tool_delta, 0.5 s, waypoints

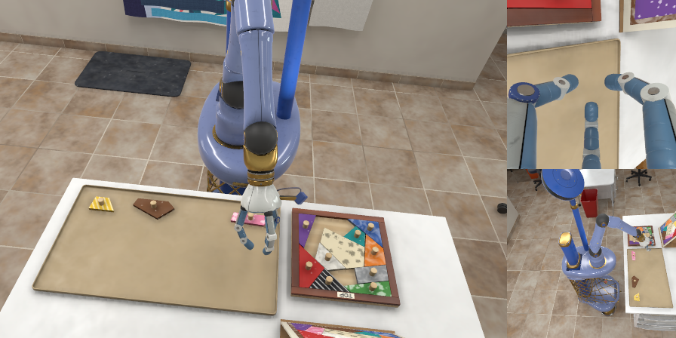R 76 779 517, 8 86 -51, -63 -35 -69, 36, tips 0 -26 146, 23 13 147, -22 13 147. Base. Camera 1788, 5 72 70, 100 -7 0

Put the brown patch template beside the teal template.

R310553447500471516500t500501500i500501500m500500500 B500500500
